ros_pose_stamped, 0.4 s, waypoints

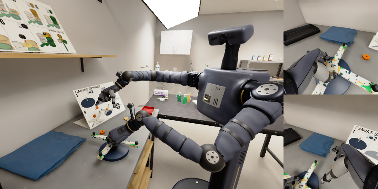R 688 -221 222, 24 44 -87, 87 -49 0, 70, tips 15 -12 123, 15 104 124, 6 44 77, -10 40 66, -21 39 59. L 651 -76 70, 12 -51 -85, -97 -24 0, 22, tips 16 -21 124, 17 -72 126, 6 -45 62, -10 -42 56, -22 -41 51. Camera 694 555 512, -28 -92 -28, -96 28 2
right_pose: {position: {x: 0.6881, y: -0.2210, z: 0.2223}, orientation: {x: -0.833, y: -0.488, z: -0.223, w: 0.132}}
right_gripper: {position: 0.0705}
right_thumb: {thumb_x: 0.0151, thumb_y: -0.0117, thumb_z: 0.1231}
right_index: {index_x: 0.0155, index_y: 0.1038, index_z: 0.1244}
right_middle: {middle_x: 0.0059, middle_y: 0.0437, middle_z: 0.0766}
right_ring: {ring_x: -0.0097, ring_y: 0.0403, ring_z: 0.0659}
right_little: {little_x: -0.0213, little_y: 0.0392, little_z: 0.0593}
left_pose: {position: {x: 0.6513, y: -0.0763, z: 0.0703}, orientation: {x: 0.760, y: -0.592, z: 0.212, w: 0.168}}
left_gripper: {position: 0.0221}
left_thumb: {thumb_x: 0.0156, thumb_y: -0.0214, thumb_z: 0.1241}
left_index: {index_x: 0.0172, index_y: -0.0724, index_z: 0.1256}
left_middle: {middle_x: 0.0061, middle_y: -0.0447, middle_z: 0.0623}
left_ring: {ring_x: -0.0103, ring_y: -0.0425, ring_z: 0.0560}
left_little: {little_x: -0.0218, little_y: -0.0414, little_z: 0.0511}

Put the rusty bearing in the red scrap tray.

right_pose: {position: {x: 0.6883, y: -0.2213, z: 0.2221}, orientation: {x: -0.833, y: -0.488, z: -0.223, w: 0.132}}
right_gripper: {position: 0.0718}
right_thumb: {thumb_x: 0.0151, thumb_y: -0.0123, thumb_z: 0.1234}
right_index: {index_x: 0.0158, index_y: 0.1057, index_z: 0.1241}
right_middle: {middle_x: 0.0060, middle_y: 0.0436, middle_z: 0.0739}
right_ring: {ring_x: -0.0098, ring_y: 0.0404, ring_z: 0.0656}
right_little: {little_x: -0.0209, little_y: 0.0394, little_z: 0.0589}
left_pose: {position: {x: 0.6515, y: -0.0765, z: 0.0727}, orientation: {x: 0.759, y: -0.592, z: 0.213, w: 0.167}}
left_gripper: {position: 0.0070}
left_thumb: {thumb_x: 0.0173, thumb_y: -0.0475, thumb_z: 0.1170}
left_index: {index_x: 0.0193, index_y: -0.0443, index_z: 0.1164}
left_middle: {middle_x: 0.0062, middle_y: -0.0447, middle_z: 0.0622}
left_ring: {ring_x: -0.0105, ring_y: -0.0428, ring_z: 0.0558}
left_little: {little_x: -0.0212, little_y: -0.0407, little_z: 0.0514}
